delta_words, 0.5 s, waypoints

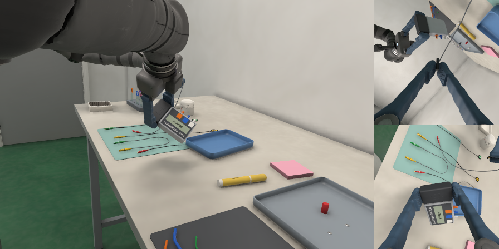R -59 176 642, -6 75 66, 50 -55 67, 58. L -22 127 805, 31 17 -94, 79 51 35, 4. Camera 320, 2 31 95, 100 -5 0

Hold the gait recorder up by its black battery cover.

R left 18 up 12 away 14 tipaway 11 ccw 23 tipleft 3 close 9 L right 7 down 7 near 47 tipaway 1 ccw 1 close 4
